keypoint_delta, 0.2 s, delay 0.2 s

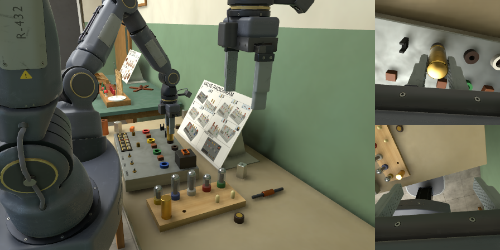R 96 114 463, 0 100 0, 22 0 -97, 110. L -70 428 1075, 0 100 0, 43 0 -90, 29. Base. Camera 538, 0 35 94, 100 -1 0

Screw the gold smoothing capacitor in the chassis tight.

R500500500500500500500500500 L500500500458500506541500493 B500500500
